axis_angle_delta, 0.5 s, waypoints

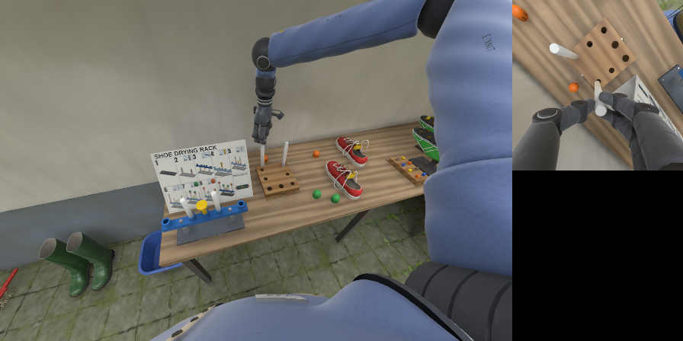R 792 -164 254, 1 1 -100, -77 63 0, 4, tips 0 -14 175, 15 11 177, -15 14 177. Base. Head -10 47. Camera 136 -19 763, 66 -11 -74, -17 -99 0

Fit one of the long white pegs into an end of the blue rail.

position: -1.5 3.3 12.0; rotation: -0.38 0.92 0.09 0.4; gripper: 0.0; thumb: 0.0 3.8 -2.5; index: 0.0 -2.9 -1.6; middle: 0.0 -3.3 -1.8
base: 0.0 0.0 0.0
